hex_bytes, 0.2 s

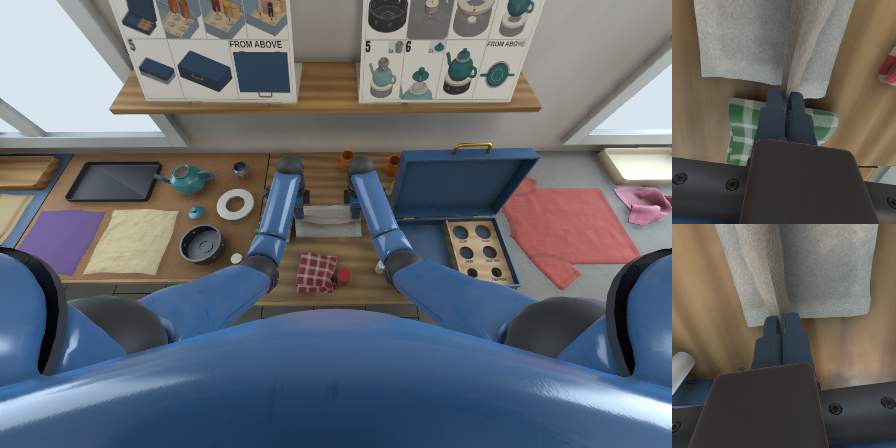R 71 775 434, 0 99 -14, 0 14 99, 6. L -133 774 435, 0 99 -14, 0 -14 -99, 6. Base. Head 0 63. Camera 851, 0 89 45, 100 0 0

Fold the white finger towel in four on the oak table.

80F8C686C89C8007FEEC480373A86E748801801EC1800800800800800
